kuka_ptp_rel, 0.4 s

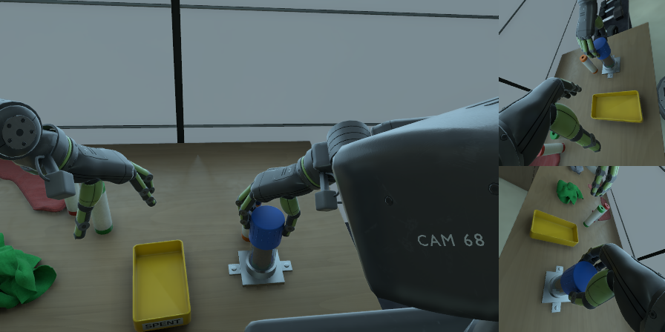R joints 104 26 -107 107 -92 40 -162, 431 41 134, 0 0 -100, 39 92 0, 55, tips 15 13 125, 22 83 125, 4 84 125, -13 76 122, -28 77 109. L joints 87 81 -72 115 109 -69 -22, 403 294 206, 1 0 -100, -57 82 0, 96, tips 15 12 123, 21 -106 124, 4 -106 125, -13 -107 122, -28 -104 102. Torso joints 371. Base. Camera -54 179 671, 77 -15 -63, -13 -99 8

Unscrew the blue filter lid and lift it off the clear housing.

R: PTP_REL {A1 2.26, A2 -1.27, A3 -2.02, A4 3.15, A5 -10.56, A6 1.80, A7 20.36}
R: GRIP(82.5)
R: SET_thumb({thumb_x 0.5, thumb_y -13.5, thumb_z -0.7})
R: SET_index({index_x -0.8, index_y 11.6, index_z 0.1})
R: SET_middle({middle_x 0.0, middle_y 8.3, middle_z 0.1})
R: SET_ring({ring_x -0.1, ring_y 14.2, ring_z 0.1})
R: SET_little({little_x 0.0, little_y 14.0, little_z -1.0})
L: PTP_REL {A1 -0.01, A2 0.19, A3 0.03, A4 0.07, A5 0.11, A6 0.03, A7 -0.13}
